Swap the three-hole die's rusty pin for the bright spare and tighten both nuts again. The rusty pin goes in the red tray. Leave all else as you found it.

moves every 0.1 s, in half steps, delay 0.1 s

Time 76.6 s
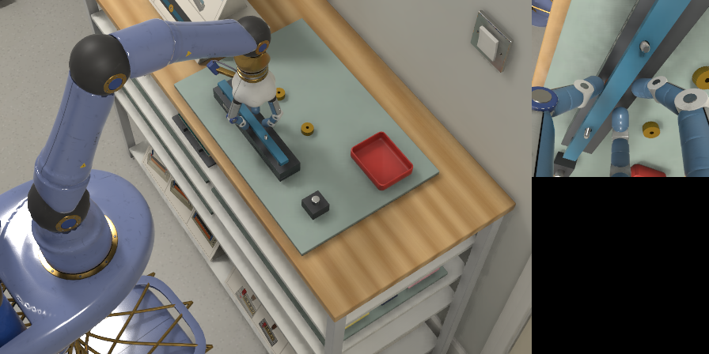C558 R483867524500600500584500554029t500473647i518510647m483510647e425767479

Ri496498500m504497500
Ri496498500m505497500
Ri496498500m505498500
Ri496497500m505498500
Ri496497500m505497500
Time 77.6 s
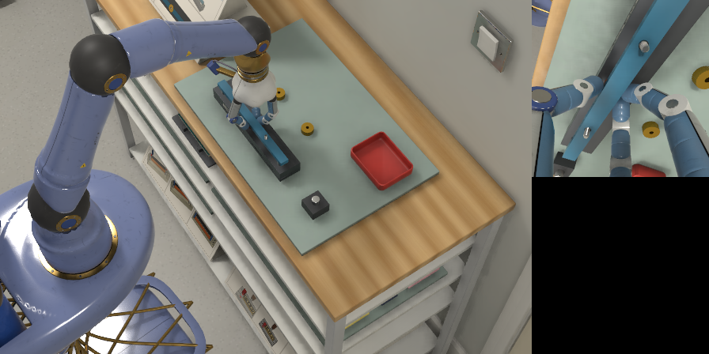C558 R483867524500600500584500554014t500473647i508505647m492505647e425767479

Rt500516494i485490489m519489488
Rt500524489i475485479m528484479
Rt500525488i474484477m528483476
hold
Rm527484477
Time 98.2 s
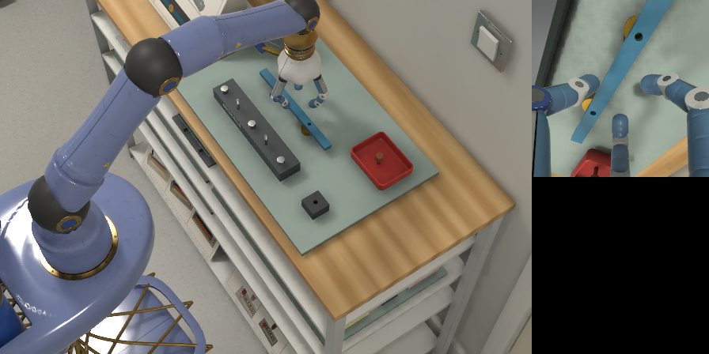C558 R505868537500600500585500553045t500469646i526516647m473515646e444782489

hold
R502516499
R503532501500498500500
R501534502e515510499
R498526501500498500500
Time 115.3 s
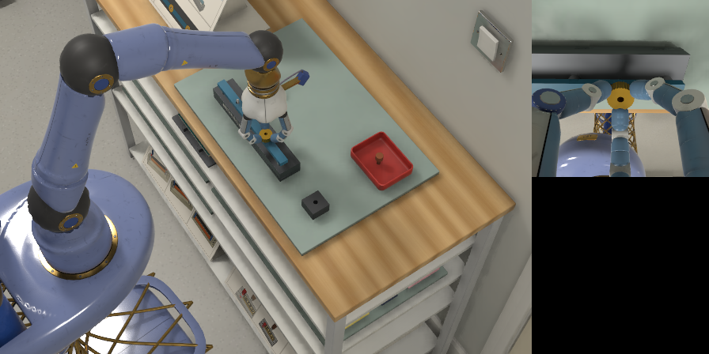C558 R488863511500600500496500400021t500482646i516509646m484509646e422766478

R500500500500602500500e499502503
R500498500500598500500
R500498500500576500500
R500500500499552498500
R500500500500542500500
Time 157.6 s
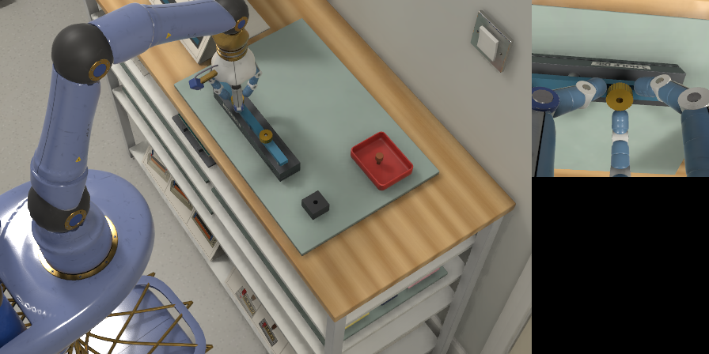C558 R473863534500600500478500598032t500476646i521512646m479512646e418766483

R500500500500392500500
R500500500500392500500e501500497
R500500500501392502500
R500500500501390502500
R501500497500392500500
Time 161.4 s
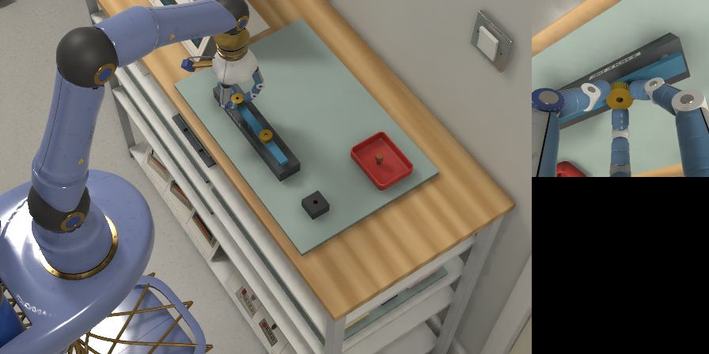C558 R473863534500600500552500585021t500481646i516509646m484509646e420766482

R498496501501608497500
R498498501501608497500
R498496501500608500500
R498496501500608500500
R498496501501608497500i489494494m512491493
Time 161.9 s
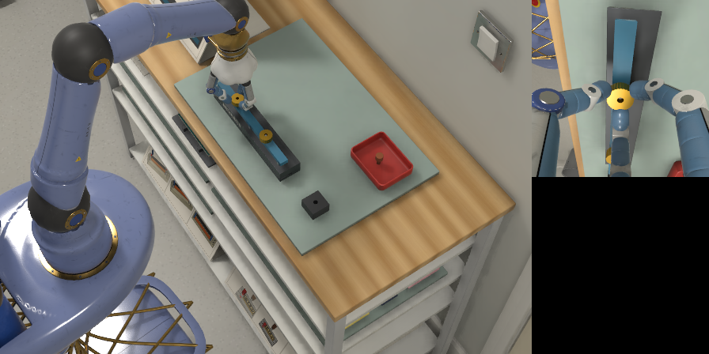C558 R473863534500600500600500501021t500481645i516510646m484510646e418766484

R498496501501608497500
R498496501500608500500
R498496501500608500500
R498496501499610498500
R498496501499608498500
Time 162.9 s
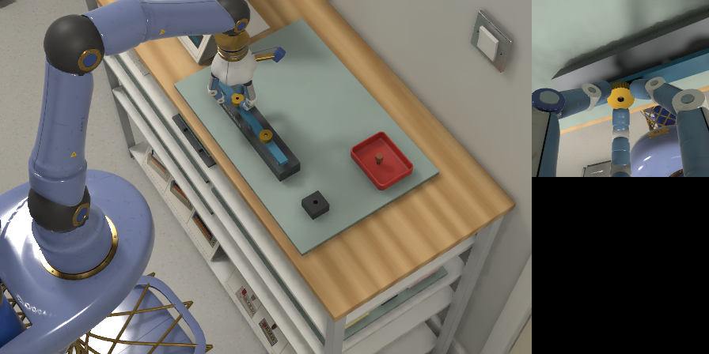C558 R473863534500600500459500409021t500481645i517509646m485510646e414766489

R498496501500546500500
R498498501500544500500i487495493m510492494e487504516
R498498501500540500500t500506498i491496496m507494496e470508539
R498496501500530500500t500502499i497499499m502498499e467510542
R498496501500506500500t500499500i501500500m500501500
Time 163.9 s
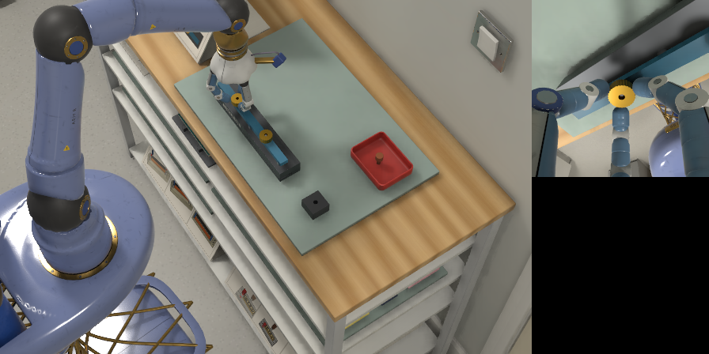C558 R473862534500600500459500409026t500479646i520511647m483510646e409768494

R500498500500392500500
R502498499500392500500i500500499
R500500500501390502500i501500500m499501500
R500500500499390503500m498501500
R500500500500392500500t500499500i501501500
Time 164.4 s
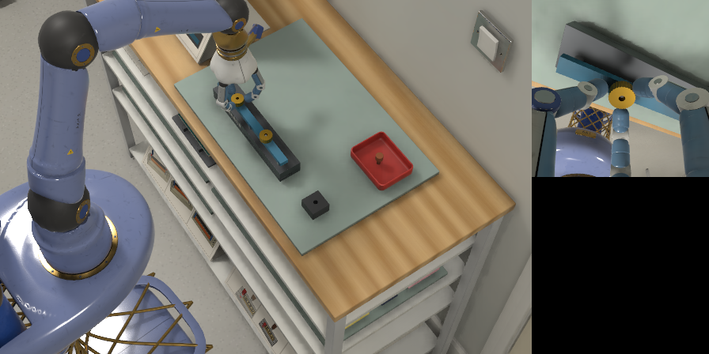C558 R473862534500600500565500424029t500478646i520511646m481511646e413767490

R500500500500392500500
R499498498501392502500t500498501m499500501
R502498499501390502500
R502500499500390500500
R500500500500392500500m499500500
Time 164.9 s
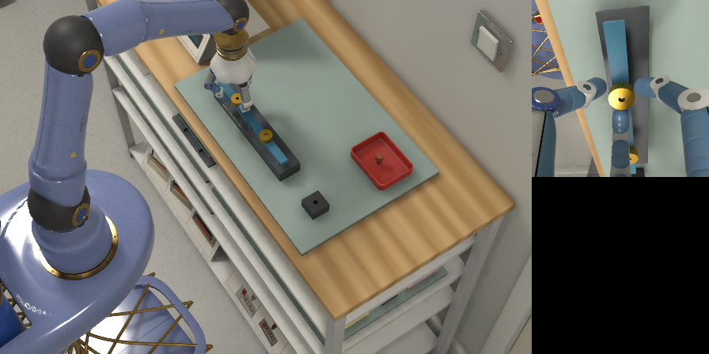C558 R473862534500600500600500505032t500476647i521512646m479512647e414766488

R500500500498392501500
R500500500498392501500
R500500500499392503500
R499498498501392502500
R500500500501392502500
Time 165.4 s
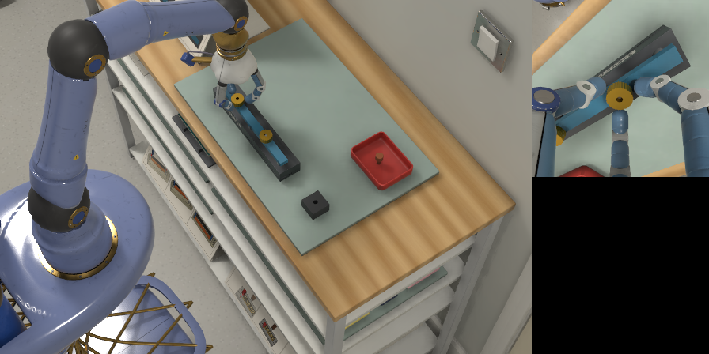C558 R473862534500600500549500587032t500475647i521512646m479512647e417766485

R500500500500390500500
R500500500500392500500
R500498500498390501500
R500498500498392501500
R500500500501392502500
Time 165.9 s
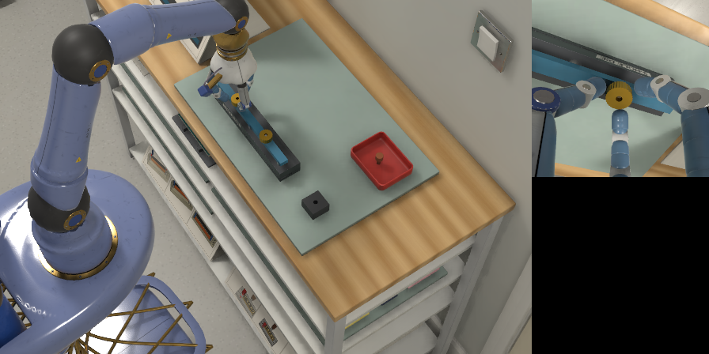C558 R473862534500600500451500587033t500475647i521512646m478512647e419766483

R500500500501392502500
R500500500500390500500
R500500500500390500500
R500500500500392500500
R500500500498400501500t500504500i498499501m503498500
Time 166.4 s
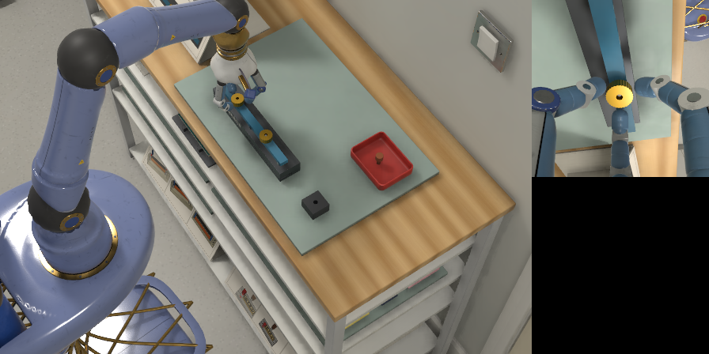C558 R473862534500600500400500494033t500475647i521512646m478512647e421766480

R500500500498420501500t500506500i496498500m505498500
R500498500501444502500t500506500m505498500
R500498500501456502500t500504500i495497500m505498500
R499502498500456500500t500504498i495497498m504498498e517502483
R500502500500460500500t500508496i491494495m508495495e538508464
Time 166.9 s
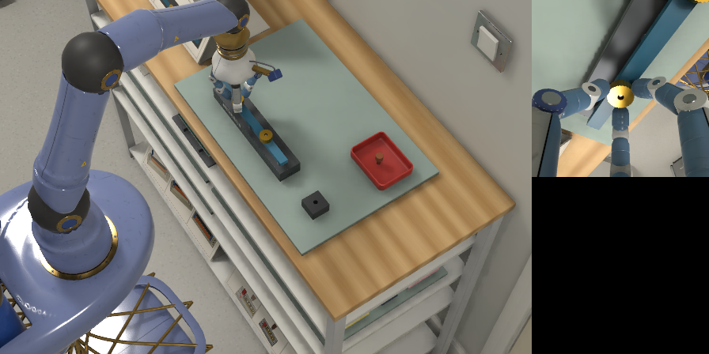C558 R473862534500600500420500440024t500480648i518511647m483510647e423766479

R500500500500478500500t500511494i487492492m512493493
R500498500t500509495i490493494m509495495
Rt500508496i492493495
Rt500509496i490492495m510495495
R500498500500510500500i490492494
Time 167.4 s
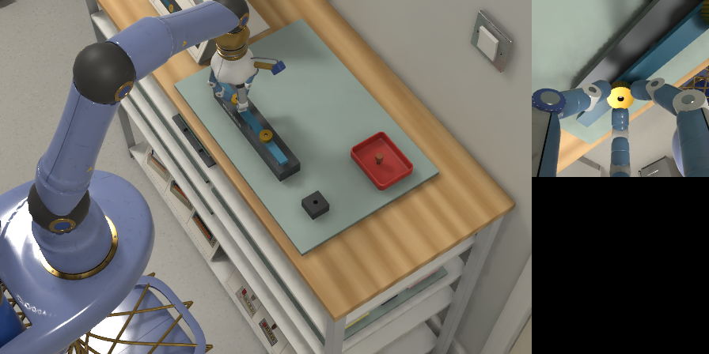C558 R473862534500600500432500427021t500481646i516510646m484509646e427767475

R500498500500548500500
R500498500502588499500t500510496i489492494m510494495
R500498500501606497500i488493494
R500498500499608498500
R500498500499608498500
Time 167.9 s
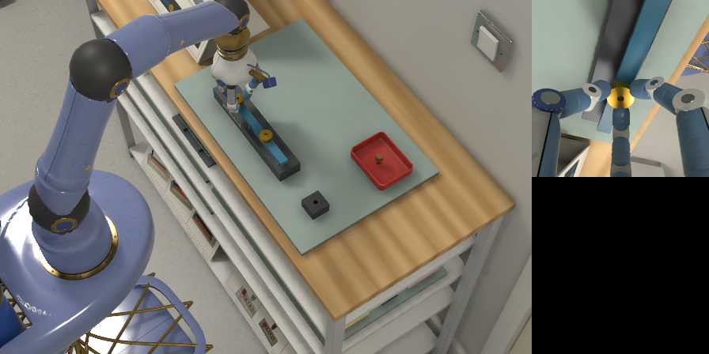C558 R473863534500600500404500473021t500481646i517509646m485510646e425767476

R499498498502608499500
R499498498502608499500
R498496501500608500500
R498496501499608498500
R497498499499608498500
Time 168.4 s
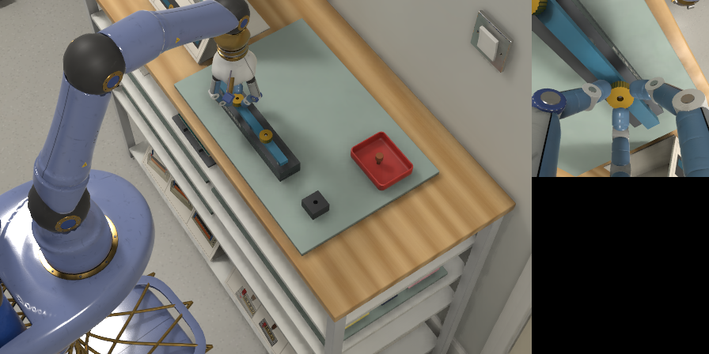C558 R473863534500600500433500574021t500481646i517509646m485509646e422766479

R497498499500606500500
R498496501500606500500
R498496501501608497500m510493494
R497498499501608497500
R497498499502608499500
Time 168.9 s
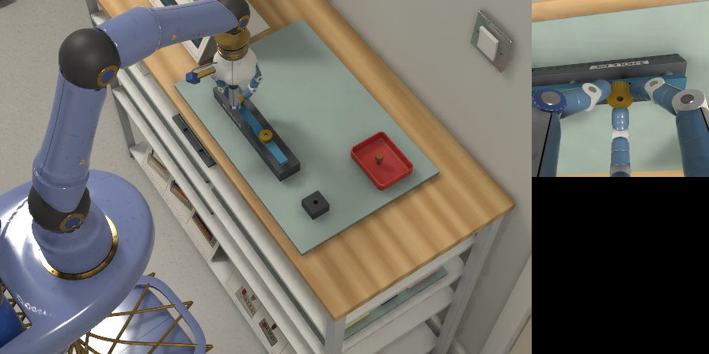C558 R474863534500600500517500599021t500481646i516509646m484509646e421766481

R498496501500610500500
R498496501500608500500
R498498501500608500500
R498496501501608497500
R498496501501608497500
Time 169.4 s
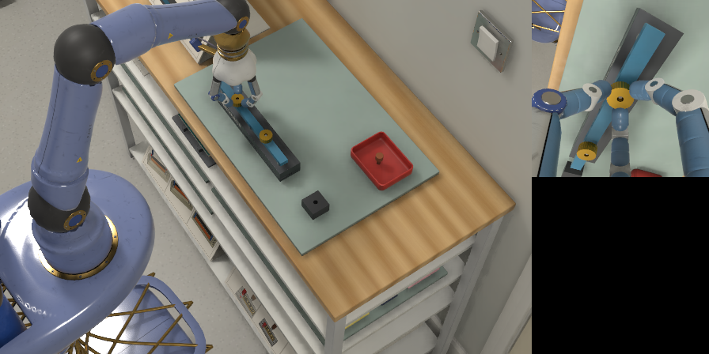C558 R473863534500600500593500538021t500482646i516510646m484509646e419766483

R498496501502608499500
R498498501500606500500
R498498501500606500500
R498496501499608498500
R498496501499610498500
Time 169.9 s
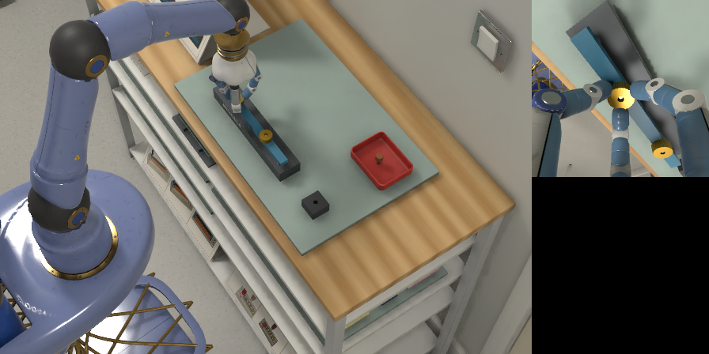C558 R473863534500600500582500443021t500482646i516510646m484510646e417766485

R498496501499608498500
R498496501502608499500
R500498500502608499500
R500498500499608498500
R498496501499602498500
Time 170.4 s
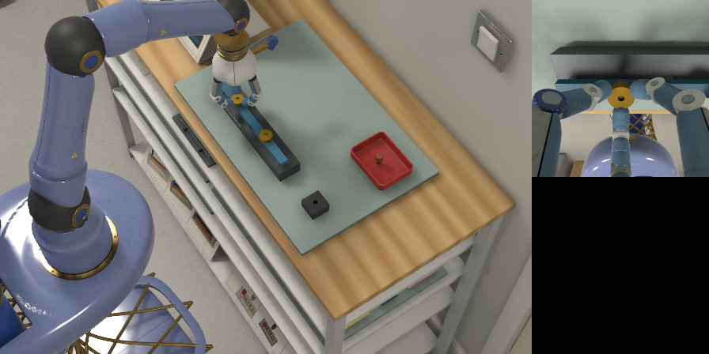C558 R473863534500600500495500400021t500482646i517510646m484510645e415766488

R498496501500580500500
R500496500500556500500
R500498500500546500500
R497498499500544500500t500508496i490494494m507493496e484504519
R497498499500540500500t500505498i494496497m504496498e468508540
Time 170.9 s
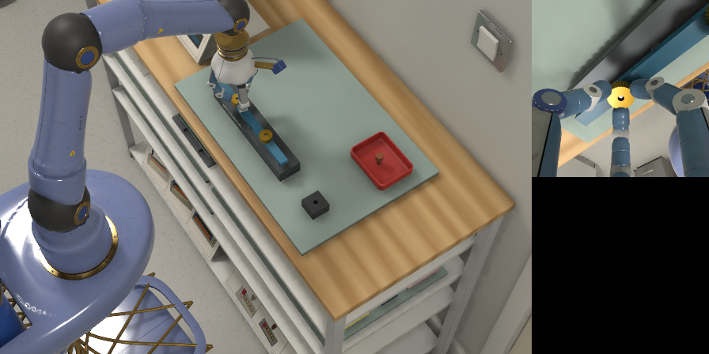C558 R473863534500600500432500427021t500482646i517509646m485509645e413767490

R498496501500526500500t500501500i499500500m501500500e470510539
R498496501500496500500t500500499i501501500m500501500
R500498500500446500500t500499500m498501500
R499498498500408500500t500499500i501501500m498502500
R499500498500392500500t500498500i502501500m497502500
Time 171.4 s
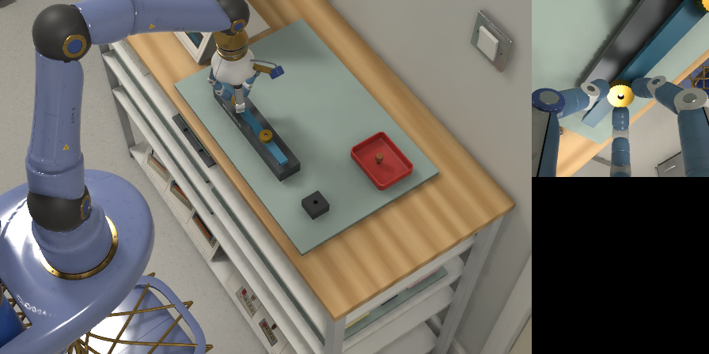C558 R473863534500600500430500429024t500479647i519510647m484510646e409768495

R500500500500392500500t500498500
R502500499500392500500
R502498499500392500500t500498500
R500500500501392502500m499500501
R500500500501394502500m498500501
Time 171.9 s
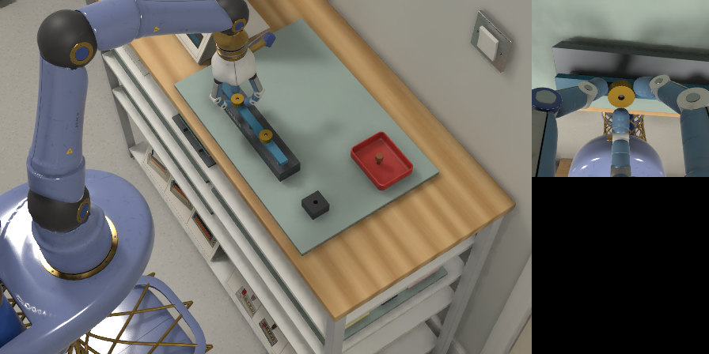C558 R473862534500600500524500403030t500477647i521511647m481512646e411767491

R500500500500392500500i500501500
R500498500500392500500m499501500
R502498499500392500500m499501500
R502500499500392500500
R499500498498390501500
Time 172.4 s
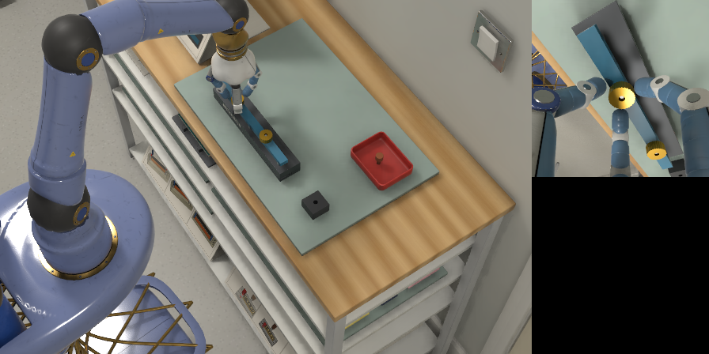C558 R473862534501600500598500478032t500476647i521512647m479512646e414766488

R498500501499390503500
R500500500499392503500
R500500500501392502500
R500500500501390502500
R500500500500392500500
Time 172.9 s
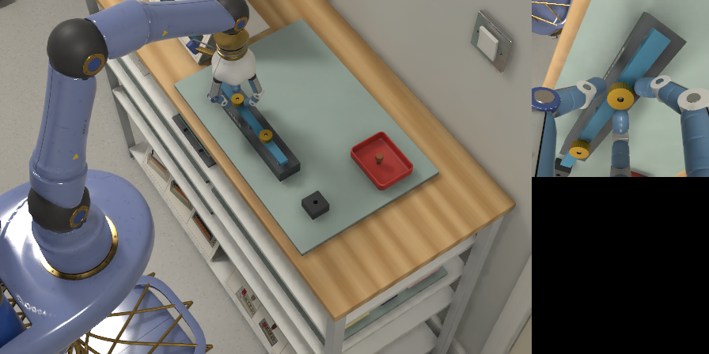C558 R473863534500600500577500564032t500476647i521512647m479512647e416766486

R500500500500394500500
R500498500500392500500
R502500499498392501500
R500500500498392501500
R500500500499392503500
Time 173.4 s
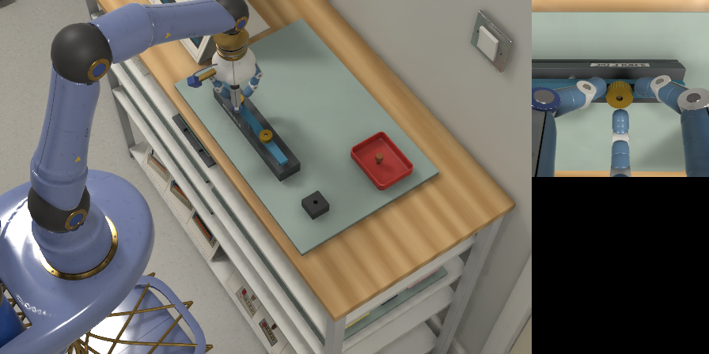C558 R473863534500600500486500599032t500476647i521512647m479512647e418766484

R500498500501392502500
R500500500501394502500
R500500500500392500500
R500500500500392500500
R500500500500390500500e501500497
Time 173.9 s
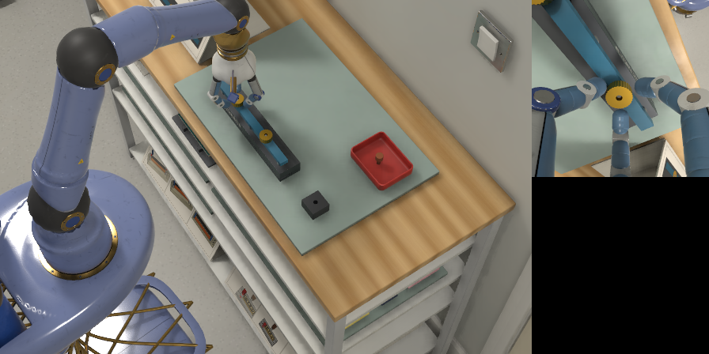C558 R473863534500600500405500531032t500476647i521512647m479512647e421766481

R499500498500392500500
R500500500498400501500t500505500i496497500m504498500
R502498499498426501500
R500500500501448502500t500505500i496497500m504497500
R500500500501456502500t500504500i496498500m504497500
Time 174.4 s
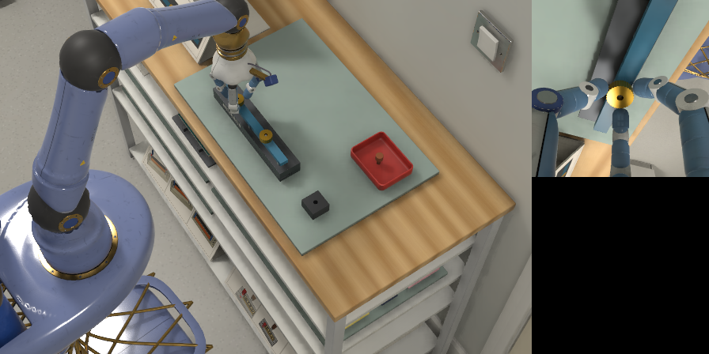C558 R473863534500600499412500453027t500479647i519511647m481511647e422766480

R500502500500458500500t500504498i495497498m504497498e527504475
R500502500500464500500t500508496i490494495m508495495e542508458
R499498498500480500500t500511494i486491492m512494493
R500498500t500508496i492493495m508497496
Rt500507497
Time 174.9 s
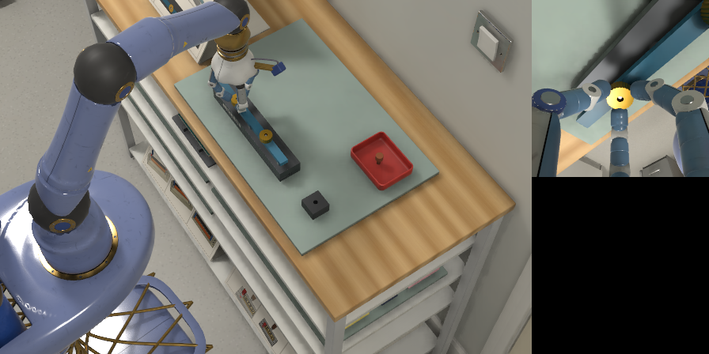C558 R473863534500600500432500427021t500481646i516510646m483508646e427768475

hold
R500498500500518500500i493493496
R500498500502558499500
R500498500502592499500
R500498500499606498500t500508497i490494495m508495496
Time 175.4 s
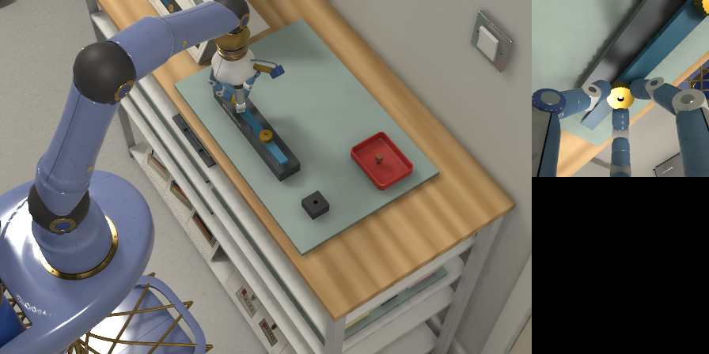C558 R473863534500600500420500441021t500481646i517509646m484510646e427767475

R500498500499610498500t500509496i488494494m509494496
R499498498501610497500t500510495i487493493m510493495
R499498498502608499500
R498498501500608500500
R498496501500608500500
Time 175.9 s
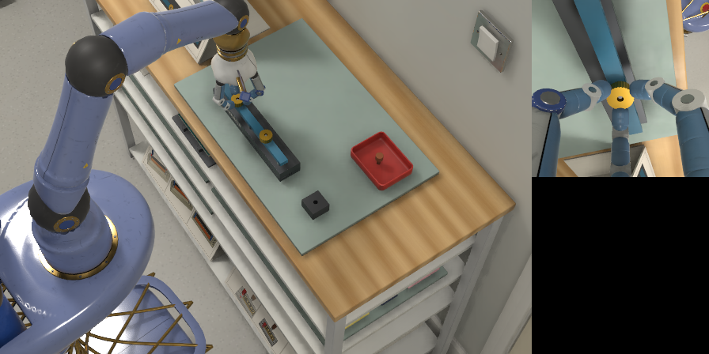C558 R473863534500600500411500545021t500481646i516509646m484509646e423767479

R499496498499608498500
R499496498499608498500
R498496501501610497500
R498496501502606499500
R497496499500606500500
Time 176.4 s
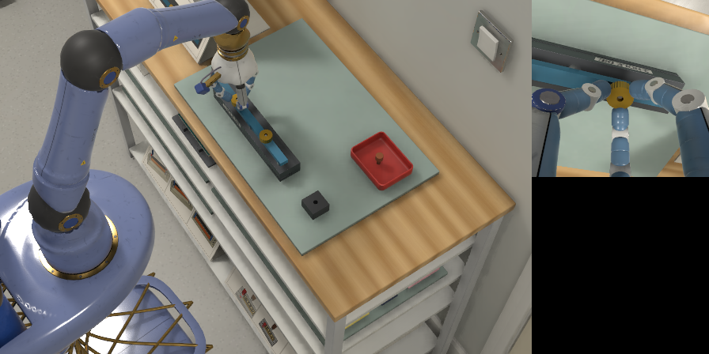C558 R473863534500600500491500600021t500481646i516509646m484509646e421766481

R497498499500608500500
R498496501499608498500
R498496501500608500500
R498498501502608499500
R498496501501608497500
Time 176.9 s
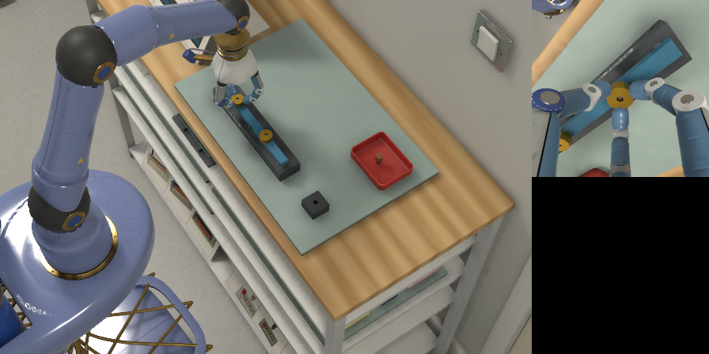C558 R473863534500600500573500569021t500481646i516509646m484509646e420766483

R498496501499608498500
R498498501500606500500
R498496501502608499500
R498496501501608497500
R498496501499608498500
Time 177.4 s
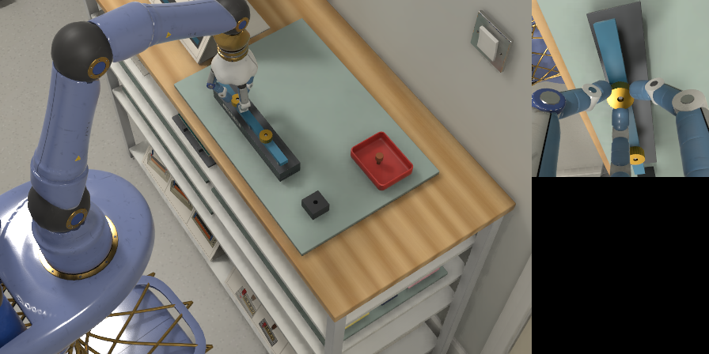C558 R473863534500600500594500466021t500482646i516510646m484510646e417766485

R498496501500608500500
R498498501502608499500t500509496m511492493
R498496501501608497500
R498496501499608498500
R500498500500606500500
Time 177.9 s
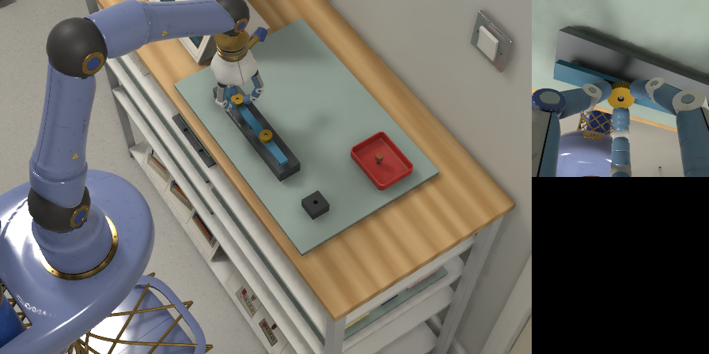C558 R473863534500600500530500405021t500482646i517510646m485510646e415766487

R500496500500608500500
R498496501500600500500
R498496501499574498500m509492494
R498496501499552498500
R500496500500546500500
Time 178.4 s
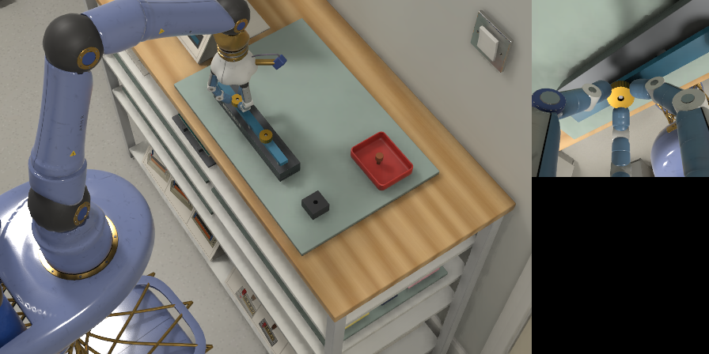C558 R473863534500600500444500417021t500481646i517509646m485509645e413767489

R497498499501544502500e480504527
R497498499500536500500t500505498i493497497m505496498e467510542
R498496501499522498500t500501500i501500500m501500500e470510535
R500496500500486500500t500499500i501501500m499501500
R500498500500436500500t500499500i501501500m498501500
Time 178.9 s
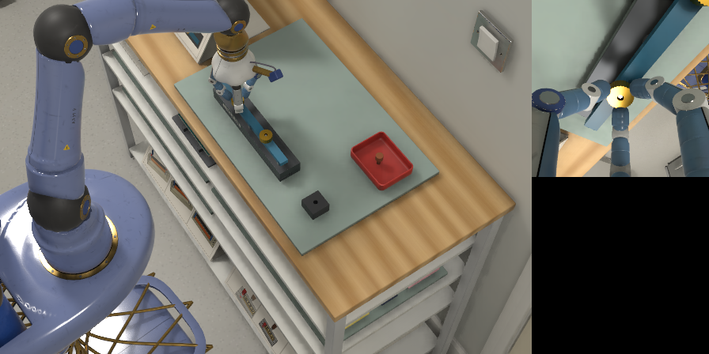C558 R473863534500600500419500441022t500480646i518509646m484509646e408768496

R500498500500400500500t500498500i501501500m498501500
R499500498500392500500i502500500m498502500
R500500500501390502500
R500498500501390502500t500499499
R500498500500390500500i500501499m499500500
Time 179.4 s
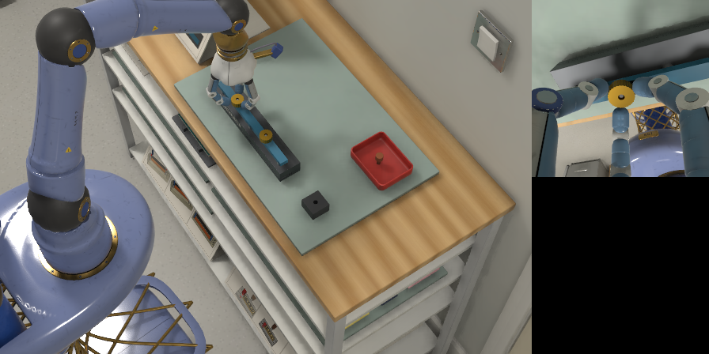C558 R473863534500600500489500401028t500478647i520511647m482511646e411767493

R500500500500388500500t500499500i500501500m498500501
R500500500500388500500t500498501
R502500499500388500500m498501501
R501500497500390500500i500501500
R500500500501390502500
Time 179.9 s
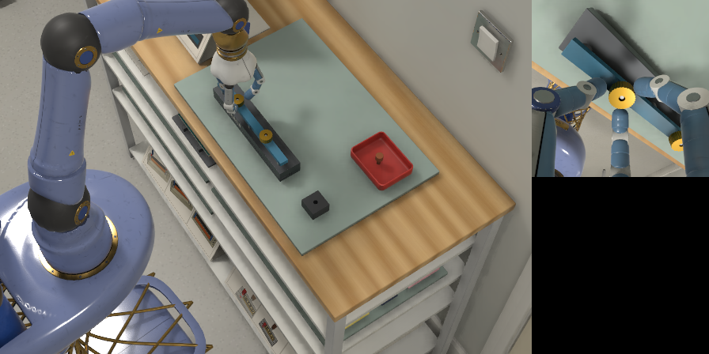C558 R473863534501600500579500439031t500476647i521512646m480511646e413767489

R500498500499388503500
R500498500498390501500
R500500500500392500500
R500500500501390502500
R500500500499390503500t500505500i496497500m504497500
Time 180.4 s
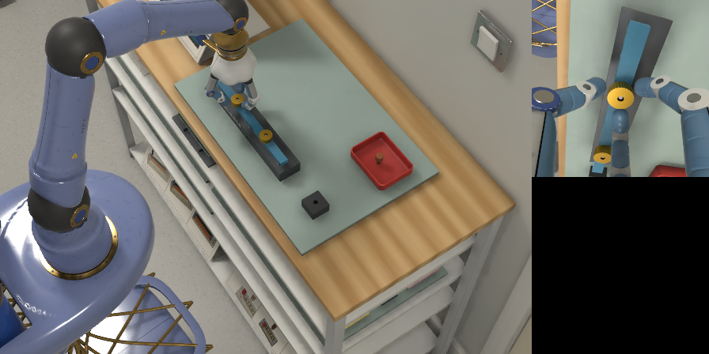C558 R473863534501600500593499537032t500476647i521512646m479512647e415766487

R500500500498390501500
R500500500500414500500t500506500m505497500
R500500500501458502500t500501500i499500500m502500500
Rt500505498i495498498m507497497
R500500500500500500500t500508496i491495495m511494494
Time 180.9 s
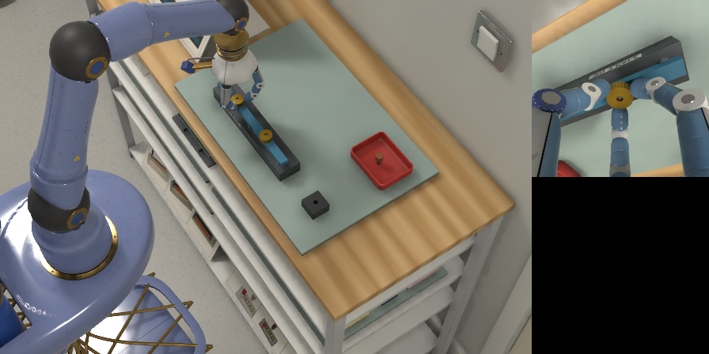C558 R473863534500600500538500593024t500480647i517510646m482510647e417766485

Rt500509495i490494494m512493493
R500498500500508500500t500513494i486492492m517491491
R500498500500524500500t500513493i485491491m518490490
R498498501500552500500t500514494
R498498501500582500500i484492491
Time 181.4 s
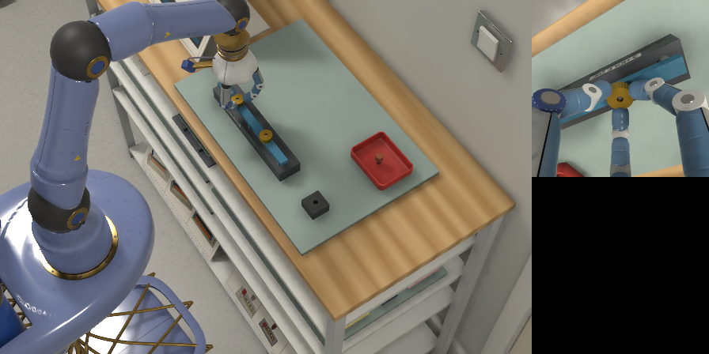C558 R473863534500600500545500589021t500482646i516509645m484510646e417766485

R498496501499600498500t500514493i483491491m518488489
R500496500499606498500t500516492i480489489m521487487
R500498500502596499500t500518490i478488486m523485484e487500511
R500498500502574499500t500519489i477487485m524485483
R498496501499556498500
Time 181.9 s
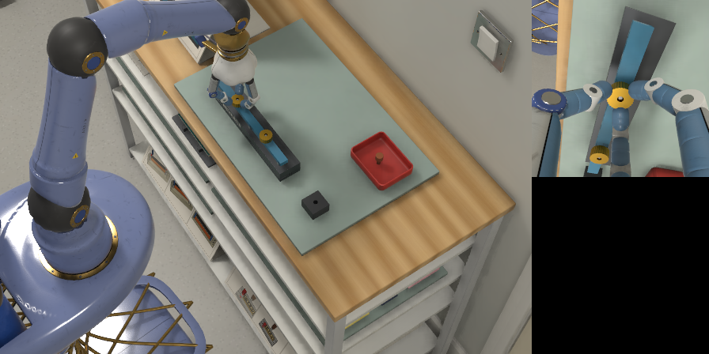C558 R473863534500600500597500524020t500482646i515509645m484510646e415766487

R498496501499552498500t500518490
R500496500500552500500
R499496498500552500500
R499496498500550500500
R498496501500552500500t500513494i483491490m517488489
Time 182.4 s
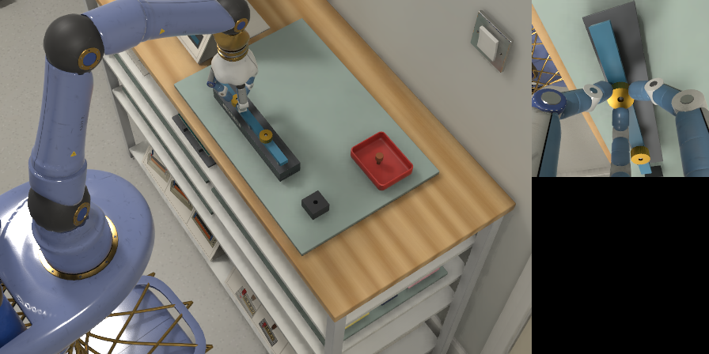C558 R473863534500600500597500474020t500483645i515509645m484510646e414767489

R498496501500552500500t500514493i481490489m519487488
R497496499500552500500t500516492i479489487m522485486
R497498499499552498500t500518490i476487485m524484483
R497498499499552498500
R497496499500550500500
